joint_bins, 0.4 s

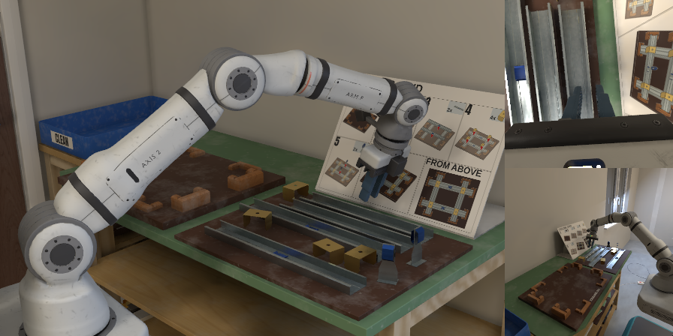R joints 15 48 62 21 78 -116, 715 -91 916, -4 37 -93, 100 9 0, 21. Torso joints 407. Camera -336 -1066 1471, 57 75 -33, 79 -61 -3

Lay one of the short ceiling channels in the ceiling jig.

129 131 125 128 129 127 49 128
